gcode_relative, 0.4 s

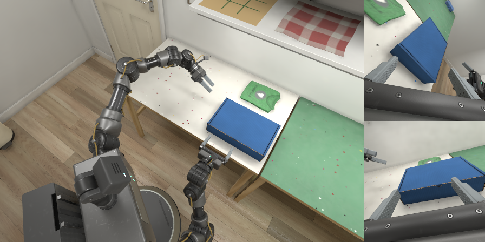R 564 78 157, 84 51 -19, 52 -85 0, 110. L 676 388 188, 41 -76 -50, -53 -64 55, 109. Base. Camera 241 -224 1060, 20 47 -86, 91 -41 -1

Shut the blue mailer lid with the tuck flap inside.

M2
